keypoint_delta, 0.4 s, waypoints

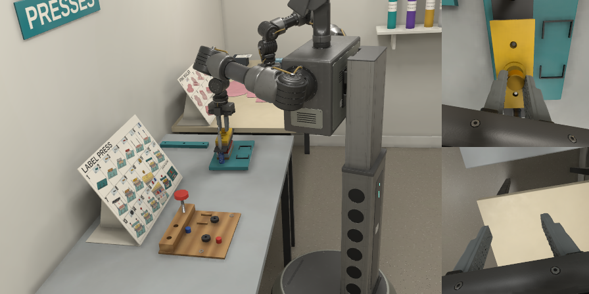R 172 757 2250, 0 100 0, -99 0 17, 67. L -67 830 1959, 0 100 -1, 90 0 -43, 22. Base. Camera 1759, -4 43 90, 100 9 0

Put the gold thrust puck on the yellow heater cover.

R500500500500500500500500500 L499506500480499513520499493 B500500500
